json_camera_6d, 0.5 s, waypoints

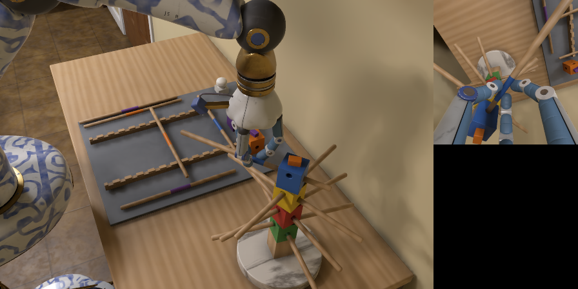R 63 18 769, 1 73 68, 47 -60 64, 15, tips 0 -14 148, 13 9 147, -14 9 148. Base. Camera 807, 0 -73 -68
{"arm": {"position": [0.063, 0.018, 0.769], "rotation": [-0.883, -0.310, 0.353, 0.470, -0.605, 0.643], "gripper": 0.015, "thumb": [0.000, -0.014, 0.148], "index": [0.013, 0.009, 0.147], "middle": [-0.014, 0.009, 0.148]}, "base": [0.000, 0.000, 0.000]}

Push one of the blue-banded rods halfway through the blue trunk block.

{"arm": {"position": [0.058, 0.016, 0.772], "rotation": [-0.883, -0.310, 0.353, 0.470, -0.605, 0.643], "gripper": 0.021, "thumb": [0.000, -0.017, 0.148], "index": [0.016, 0.011, 0.147], "middle": [-0.017, 0.011, 0.148]}, "base": [0.000, 0.000, 0.000]}
